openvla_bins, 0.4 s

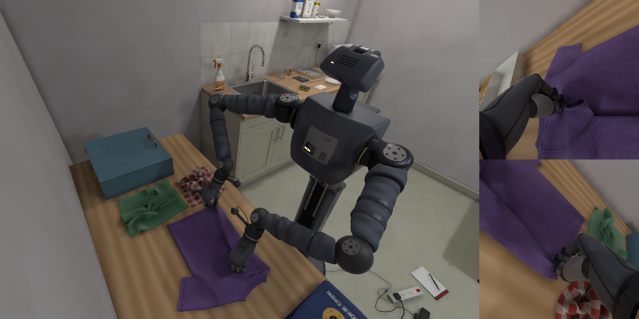R -127 222 1092, 2 72 69, -76 46 -46, 0, tips 17 39 125, 22 52 126, 5 50 126, -13 47 122, -28 49 109. L -17 402 867, -8 78 62, 61 -45 65, 0, tips 14 -48 124, 23 -53 127, 3 -48 125, -13 -47 122, -27 -49 109. Base. Camera 1690, 9 -78 -62

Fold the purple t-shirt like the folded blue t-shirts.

126 129 126 128 128 128 0 127 117 137 129 136 133 128 134 131 127 132 128 127 131 129 126 129 127 128 128 128 0 125 139 137 130 119 133 128 123 130 127 123 128 126 125 129 128 128 128
